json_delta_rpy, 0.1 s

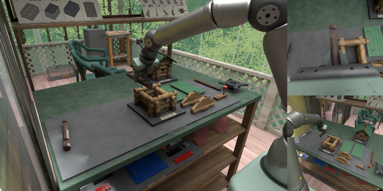R 621 219 197, 51 -1 -86, 0 -100 1, 26. Camera -55 643 504, 75 -50 -44, -55 -83 0

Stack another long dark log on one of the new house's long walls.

{"arm": {"position": {"x": -3.4, "y": -9.8, "z": -13.2}, "grip": 0.15}}
